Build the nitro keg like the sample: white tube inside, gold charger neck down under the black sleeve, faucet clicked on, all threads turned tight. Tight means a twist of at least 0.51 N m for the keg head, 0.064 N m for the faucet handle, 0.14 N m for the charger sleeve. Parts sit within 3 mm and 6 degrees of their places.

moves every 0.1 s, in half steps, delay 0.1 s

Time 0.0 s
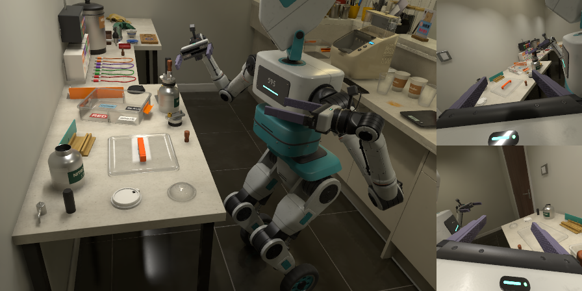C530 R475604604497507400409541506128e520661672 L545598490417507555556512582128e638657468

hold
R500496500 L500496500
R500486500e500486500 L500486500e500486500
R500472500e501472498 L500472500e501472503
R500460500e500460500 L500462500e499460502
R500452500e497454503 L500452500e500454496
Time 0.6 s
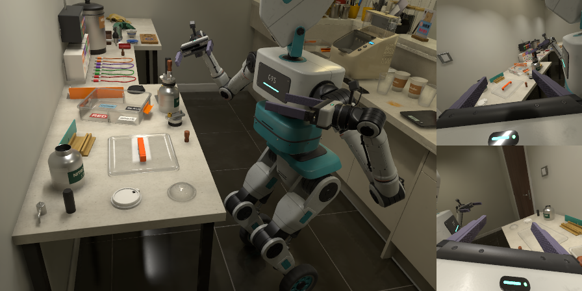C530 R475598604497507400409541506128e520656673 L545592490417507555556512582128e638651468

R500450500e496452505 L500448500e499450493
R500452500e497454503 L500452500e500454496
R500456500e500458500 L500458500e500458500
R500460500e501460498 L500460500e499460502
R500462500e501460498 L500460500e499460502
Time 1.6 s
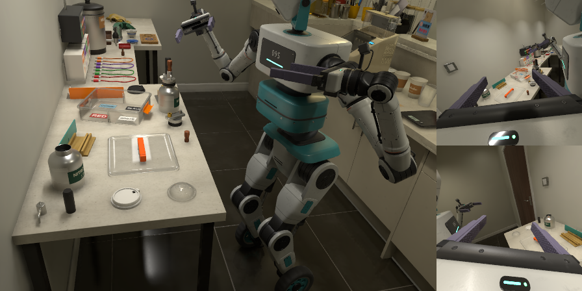C530 R475574604497507400409541506128e519632673 L545568490417507555556512582128e637628467

R500466500e503464497 L500464500e500464504
R500478500e507472494 L500476500e501474512
R500492500
R500498500
hold
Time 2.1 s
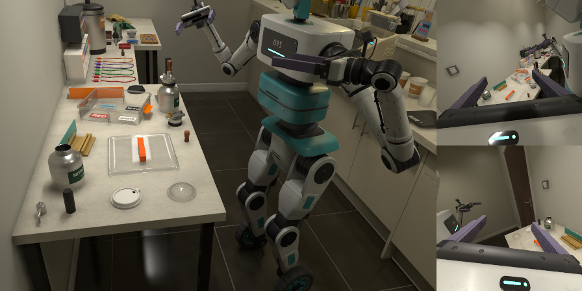C530 R475569604497507400409541506128e520626672 L545563490417507555556512582128e638622468

hold
hold
B500500499
B500500493
B500500482
B500500469
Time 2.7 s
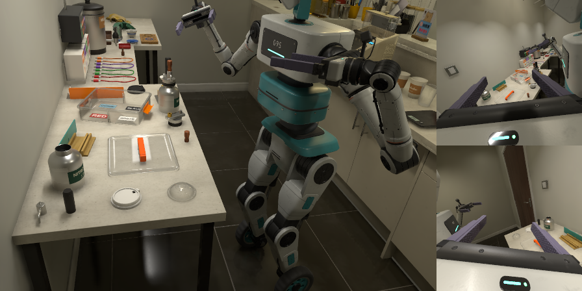C530 R476569606495507400409541508128e522626674 L543563491418507557558512581128e635622467

R501500503 B500500456
B500500445
L497500501 B500500437
B500500431
R499500502 B500500427
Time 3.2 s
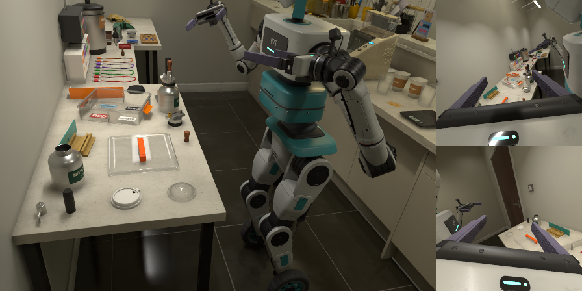C530 R485569629474507404413541527128e545626685 L526563502432507573574512567128e611622458

B500500425
B500500426
B500500429
B500500435
B500500443
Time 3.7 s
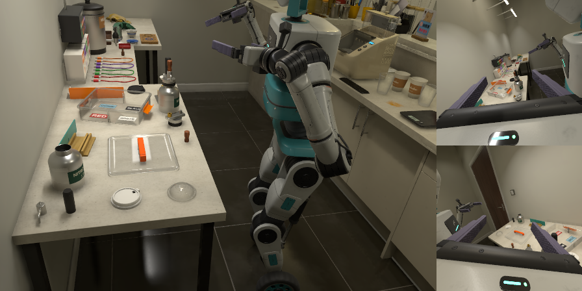C530 R504569654448507415423541550128e576626692 L508563521455507589589512544128e578622456

B500500453
R499500497 B500500464
L501500498 B500500476
B500500489
R499500497 L501500498
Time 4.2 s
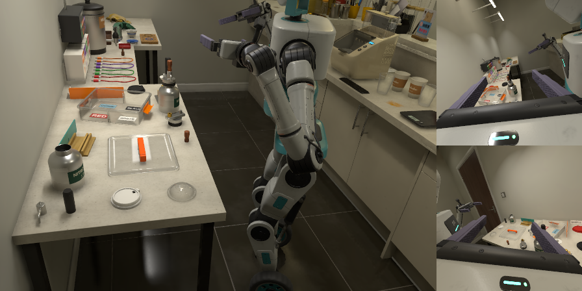C530 R514569663438507422430541559128e591626692 L502563531466507594594512533128e564622457

hold
hold
hold
hold
Le491506505
Le479514513
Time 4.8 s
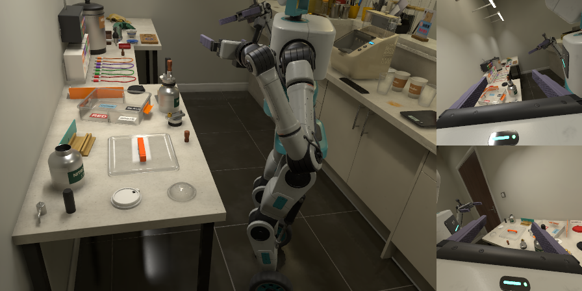C530 R514569663439507421430541558128e590626692 L503563530466507594593512533128e563623458

Le471518516
R496504500500500500460 L499502502498502499482e473514512
R487512501505502498460 L498512510496508498500e479500502
R471526500511506496460 L495522520491516496500
R450546499518510495500 L493534530486524496500
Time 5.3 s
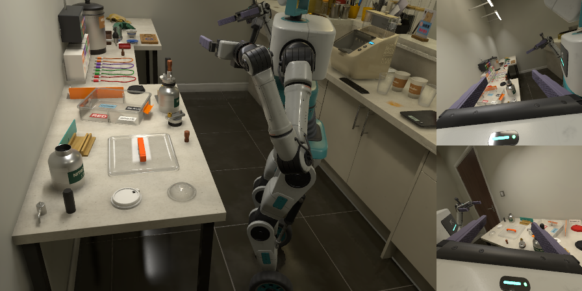C530 R511572663437511423432540561128e590626692 L502565533472511595596511527117e557624459

R429564501525514494500 L491542535483528494500
R418572503528516491460 L490544537483532494500
R415576504529518489460 L490544537482532496500
R415578504529520489465 L490544537481532498500
R415576504528522491500 L492544538481532498500
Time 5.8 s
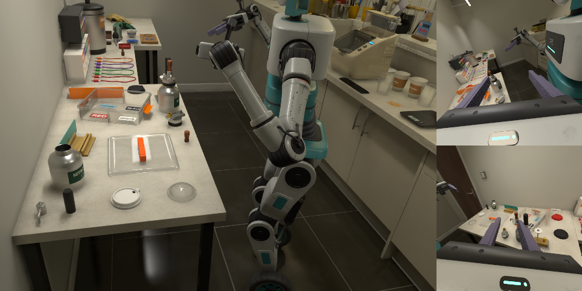C530 R489591663429534438444527579034e590621697 L500577543502527596599510495110e546610451

R419572505525522489500 L489544534483530499500e445438486
R421570506523522488500 L489544530484528502500e432470511
R421570506522522490500 L488544532484530502500e419494529
R419570505520522489500e452482514 L489544534484530502500
R418572507518524488500e436496500 L489544534483532503500e415506554
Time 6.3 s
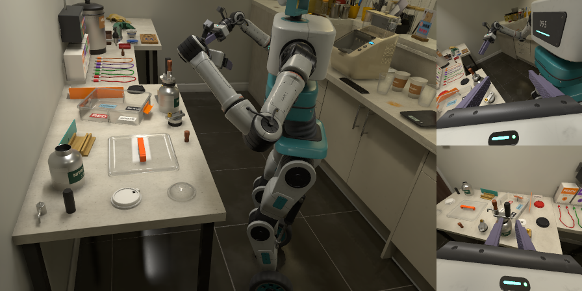C530 R467611664424553462463513592034e582613702 L497589552529542586593507465110e526602455

R415572508517526490500e425512486 L489546534482534505500e414508565
R416572506517526490500e420526473 L488548536482536507500
R421566504515524491500 L488548536483534508500
R437552503510520491500 L493550541483534510500
R455538502507516494500 L499552546482534512500e442480566
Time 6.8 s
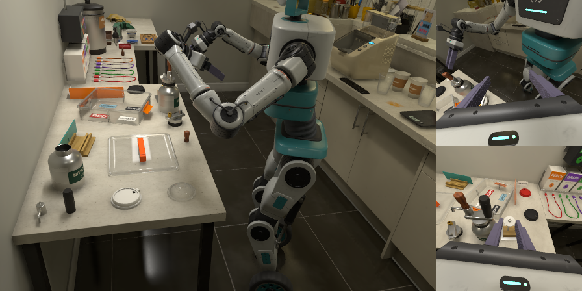C530 R446629665425564487484502599034e562619695 L494603562552557564576504435110e505604475

R472522503503510497500 L508552556482532516500e448462553
R487510501 L518554563482530520500e455474561
R496504500500502500500 L528556570481528522500e459482572
L534556576481528522500e462476575
L528556574482528525500e465478587
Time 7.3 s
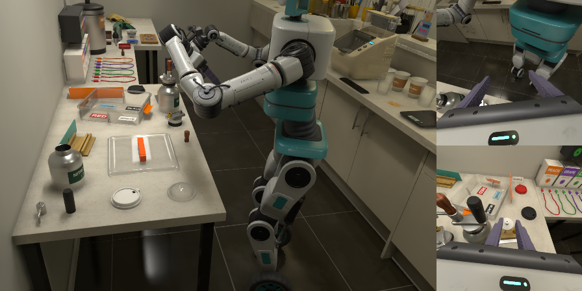C530 R442633666425566492489500599034e558620693 L499618580555576535552501415110e492596494

L519556570486532527500e471474590
L499554556489538526500e476462583
L475552541490542526500e481454581
L451550526493550525500e488452576
L434550516497556527500e491448573
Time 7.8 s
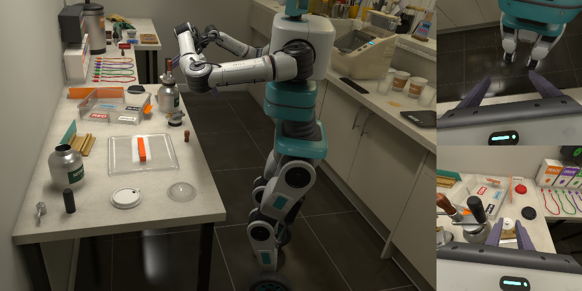C530 R442633665425566492489500599034e558620693 L496633594543590506516499401110e486586518

L421550515500560529500e498458563
L414552516504564530500
L412554520508566530500
L413554523511566529500
L417550524515564526500
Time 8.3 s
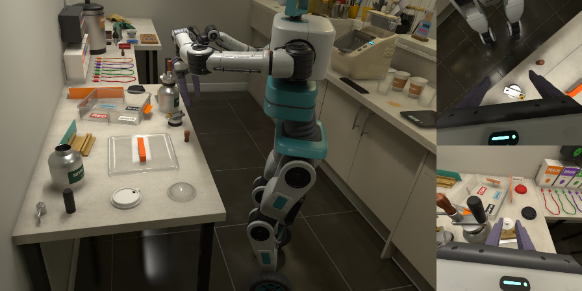C530 R442633665425565492489500599034e558620693 L473647598516598491457499410110e487580533

L426546524516558523500
L442536518515544515500
L461526513513530510500
L478514510509518509500
L489506504505508504500
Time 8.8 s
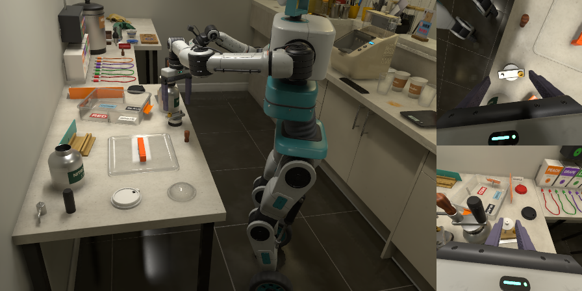C530 R442633665425565492489500599034e558620693 L459655603500600499427500432110e487583534

L497502501
hold
hold
L500500500
L500502500500502500500
R495506498 L498508499
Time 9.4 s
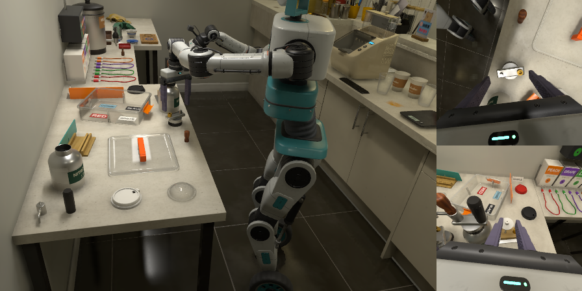C530 R442633665425565491489500599034e558620693 L459656603500600500426500433110e487583533

R489512495 L499518497
R482522492 L500530496
R477530492 L498540495
R479530493 L497540497
R484522497 L500530500
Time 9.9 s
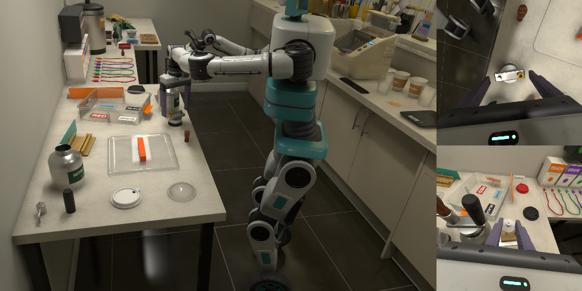C530 R438639664425566491489500599034e555622689 L458664602500600500426500433110e488587533

R491514500 L502518501
R496506500 L500508500
R498502499
L500502500
hold
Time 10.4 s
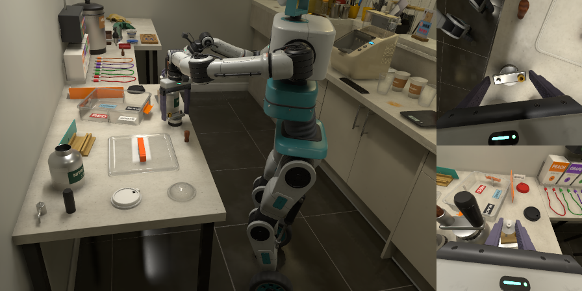C530 R436641664425565491489500599034e555623689 L459667602500600500426500433110e488589534

L500500500
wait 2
R500500500500500500476 L500500500500500500460
L500500500500500500460
L500500500500500500460
L500500500500500500460
L500500500500500500490
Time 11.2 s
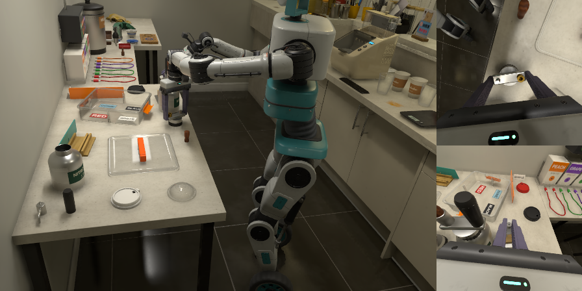C530 R436641664425565491489500599013e555623689 L459667602500600500426500433091e488589534

L500500500500500500490
R500496500 L500494500500500500490
R500484500 L500480500
R500466500 L500458500
R500448500 L500436500
R500438500 L500418500
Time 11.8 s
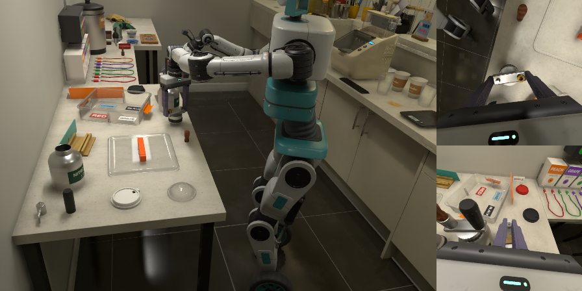C530 R436634664425565491489500599013e552621690 L459659602500600500426500433091e487584533

R500430500 L499408502
R500424500 L500418500
R500412500 L502442501
R501402498 L500468500
R501400498
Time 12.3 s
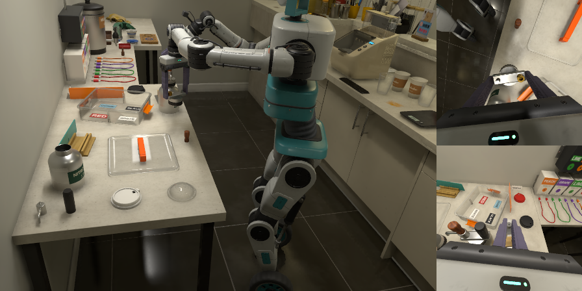C530 R436612664425565492489500599013e544612691 L459641602500600500426500433091e486575532

R500400500
R500400500e453450492
R500400500e451446487
R500400500
R500404500
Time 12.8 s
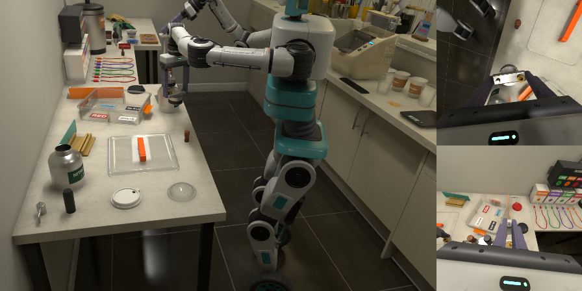C530 R436584664425566491489500599013e531597690 L458641602500600500426500433091e486575532

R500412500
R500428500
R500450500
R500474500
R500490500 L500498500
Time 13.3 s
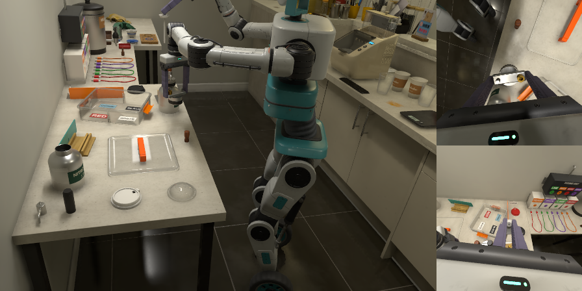C530 R436567663425566491489500599013e526585688 L459641602500600500426500433091e486575532

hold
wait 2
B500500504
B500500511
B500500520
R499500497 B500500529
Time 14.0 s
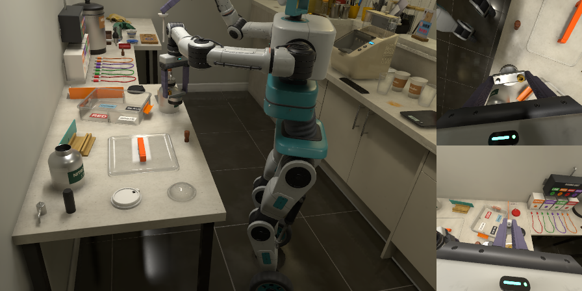C530 R435567660425565490487500599013e522585686 L458640599500600500427500432091e487575529

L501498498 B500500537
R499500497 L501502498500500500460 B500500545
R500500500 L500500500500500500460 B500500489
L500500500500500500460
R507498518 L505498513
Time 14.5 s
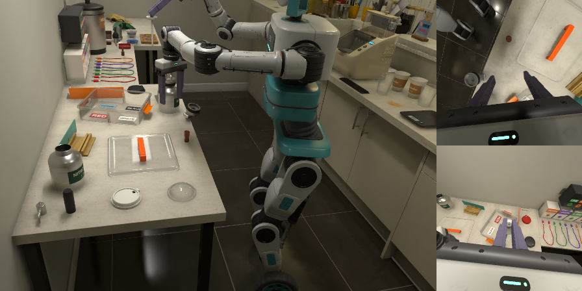C530 R430567650426566487482499598013e518584683 L456640591500600501431501428080e489575526

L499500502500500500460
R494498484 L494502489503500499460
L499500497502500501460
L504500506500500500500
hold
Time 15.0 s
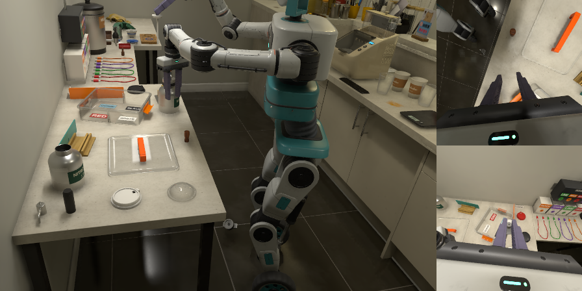C530 R431567653426565486482500598013e518585683 L457640593500600500430500428035e489575525

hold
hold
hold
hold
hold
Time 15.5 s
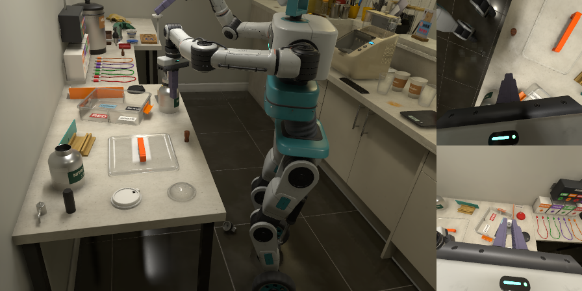C530 R431567653426565486482500598013e518585683 L457640593500600500430500428000e489575526

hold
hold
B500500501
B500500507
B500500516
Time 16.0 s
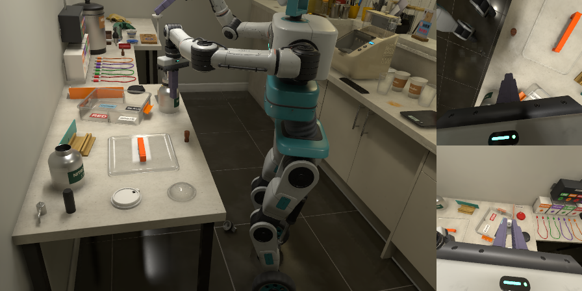C530 R430567652426565486482500598013e517585683 L457640592500600500431500428000e490575525

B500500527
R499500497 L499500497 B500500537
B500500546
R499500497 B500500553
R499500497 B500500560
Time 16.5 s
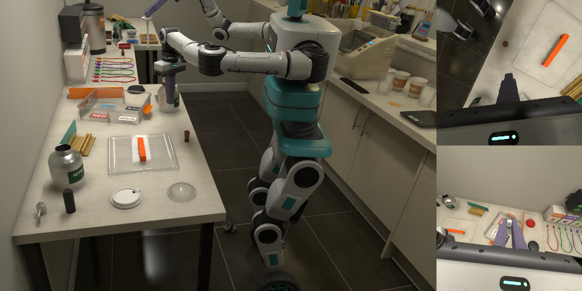C530 R420567628429566475467500594013e502585672 L456640573500600500442500418000e498575511

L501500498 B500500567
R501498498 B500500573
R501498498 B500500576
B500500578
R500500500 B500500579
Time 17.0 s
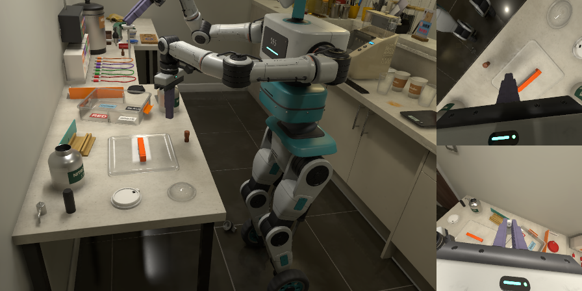C530 R412567580438566456442500582013e478584645 L461640537500600500467500406000e519575489

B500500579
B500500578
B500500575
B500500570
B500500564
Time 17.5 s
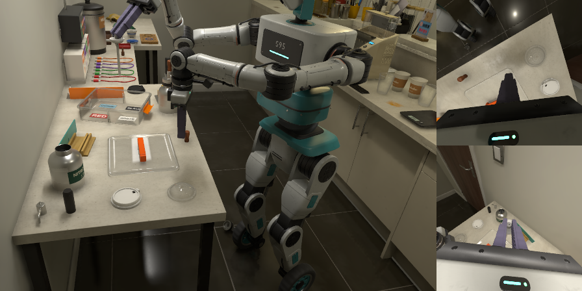C530 R418567530454566441421500562013e462584611 L477640503500600500496500400000e546575474

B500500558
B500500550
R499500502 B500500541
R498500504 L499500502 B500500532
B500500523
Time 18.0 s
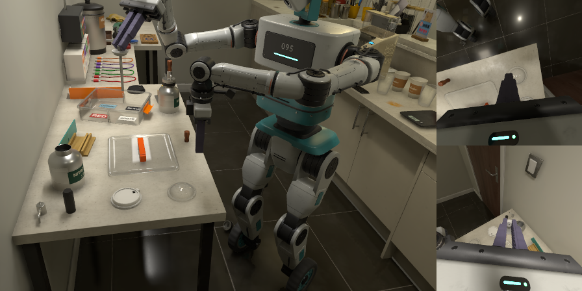C530 R428567501465566433412500547013e458584589 L492640485500600500513500401000e565575469

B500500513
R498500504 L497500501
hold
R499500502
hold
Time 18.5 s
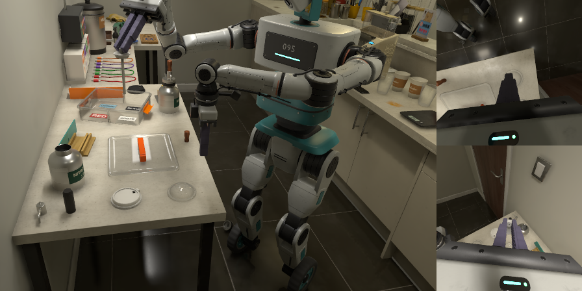C530 R429567498466565432411500545013e457585586 L493640484500600500516500401000e567575469

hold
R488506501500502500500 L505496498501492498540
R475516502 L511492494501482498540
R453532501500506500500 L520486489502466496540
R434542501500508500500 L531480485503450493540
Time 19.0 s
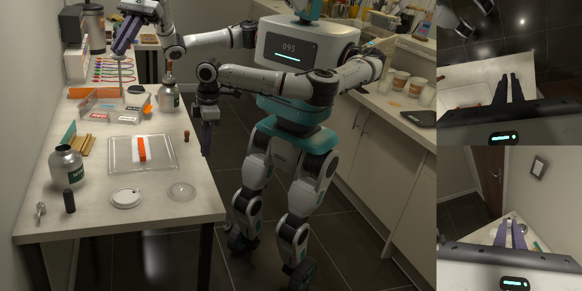C530 R424570498465566433412500547013e457586588 L496639482502600501530500404032e568574467

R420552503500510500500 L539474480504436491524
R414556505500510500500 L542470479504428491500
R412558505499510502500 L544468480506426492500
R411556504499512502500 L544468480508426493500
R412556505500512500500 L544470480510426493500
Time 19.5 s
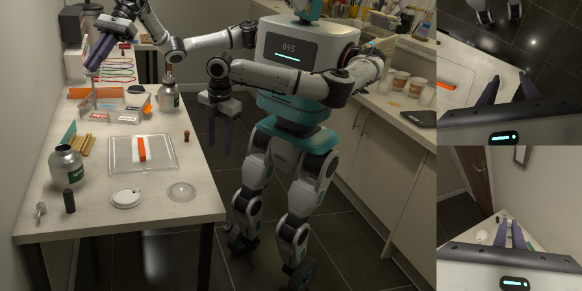C530 R401586499459566437416500555013e458590591 L507631477506599509582500443056e577572460

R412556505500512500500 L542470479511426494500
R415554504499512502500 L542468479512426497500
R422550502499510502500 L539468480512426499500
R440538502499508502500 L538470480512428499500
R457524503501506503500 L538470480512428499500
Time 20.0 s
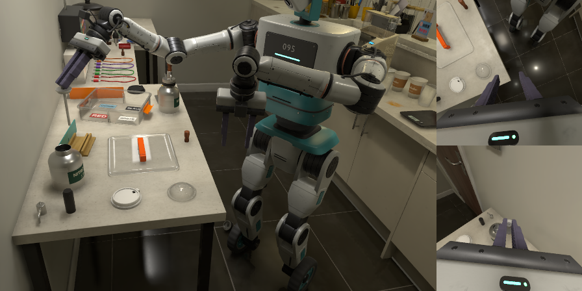C530 R379600500453566441422501562013e458590588 L518622471497598521600501509056e594571452

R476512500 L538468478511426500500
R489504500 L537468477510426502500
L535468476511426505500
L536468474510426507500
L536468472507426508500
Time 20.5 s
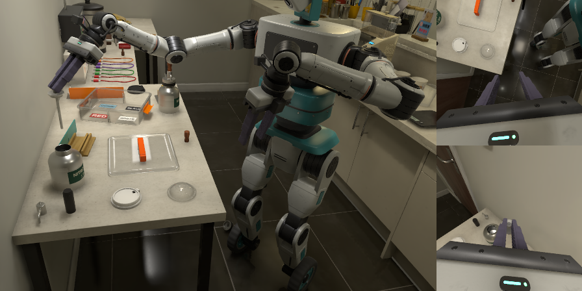C530 R376602500452566442423500563013e458589587 L528613465477595522570500572056e616570447

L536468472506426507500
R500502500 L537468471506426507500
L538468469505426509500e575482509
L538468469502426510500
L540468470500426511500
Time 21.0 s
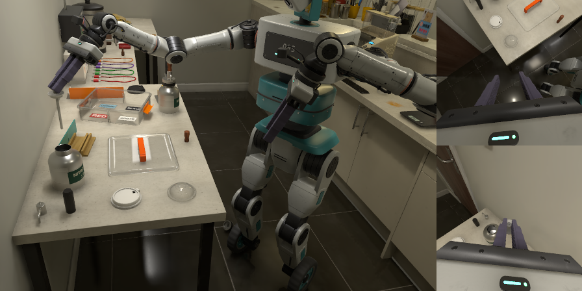C530 R376602500452566442423500563013e458589587 L539604457460591502507500600056e637567449

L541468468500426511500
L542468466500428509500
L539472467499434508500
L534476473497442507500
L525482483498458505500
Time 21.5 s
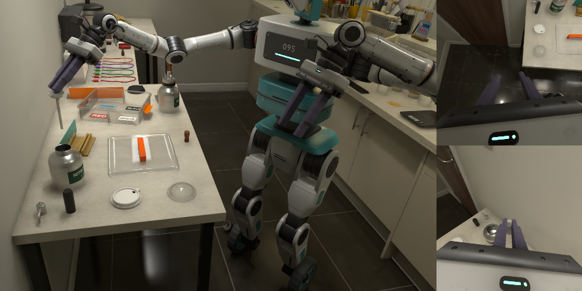C530 R376602500452566442423500563013e458589587 L550596448459587474446500584056e646564452

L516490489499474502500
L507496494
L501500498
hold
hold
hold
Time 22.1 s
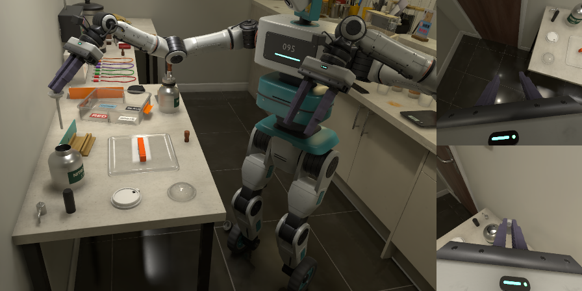C530 R376602500452566442423500563013e458589587 L552595447461587469437500577056e646564452

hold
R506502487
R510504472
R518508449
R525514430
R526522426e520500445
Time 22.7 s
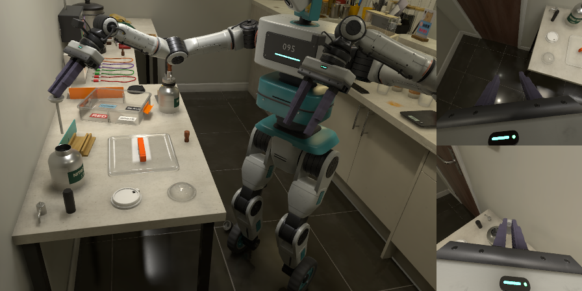C530 R380604490452566442422500563013e460588580 L552595447461587469437500577056e646564452

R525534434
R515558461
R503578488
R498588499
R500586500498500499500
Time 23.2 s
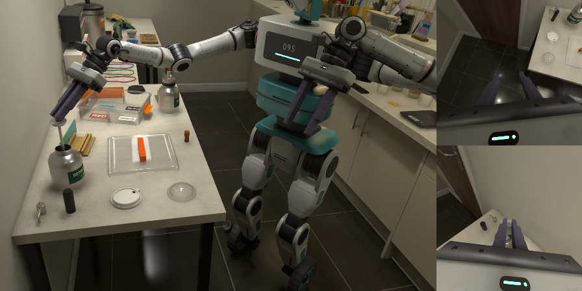C530 R383621481452566442423500563013e464594575 L551595447461587469437500577056e646564452

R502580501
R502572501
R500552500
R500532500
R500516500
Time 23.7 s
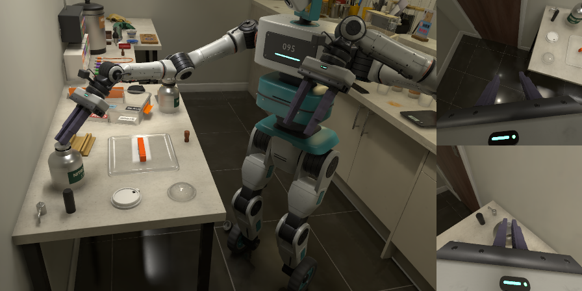C530 R383637481452565441423500563013e466601575 L551595447461587469437500577056e646564452

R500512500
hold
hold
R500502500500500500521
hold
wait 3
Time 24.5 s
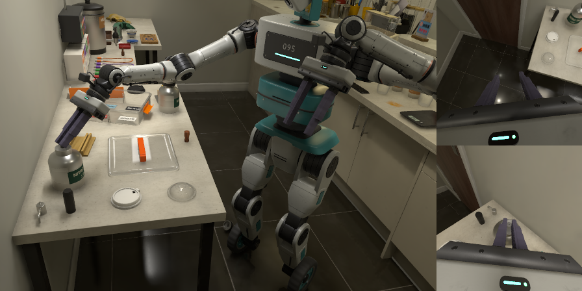C530 R383639481452565441423500563021e466601575 L552595447461587469437500577056e646564452

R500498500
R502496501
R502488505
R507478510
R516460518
